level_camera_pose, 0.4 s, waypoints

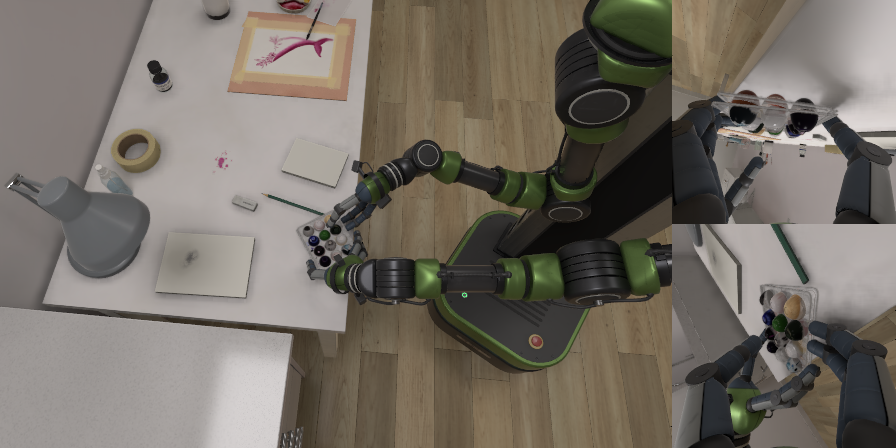R 5 929 409, -65 65 -40, 55 76 34, 51, tips 0 -34 146, 12 35 147, -12 33 147. L -18 959 340, -29 72 63, -88 7 -47, 106, tips 0 51 147, 12 -67 144, -12 -77 145. Camera 982, -1 92 40, 100 1 0
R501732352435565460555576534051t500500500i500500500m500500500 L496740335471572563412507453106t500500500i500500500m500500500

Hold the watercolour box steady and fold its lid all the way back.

R501727352431557456548582531050t500499499i500497500m500499500 L496740335472572563412507453105t500509496i500514503
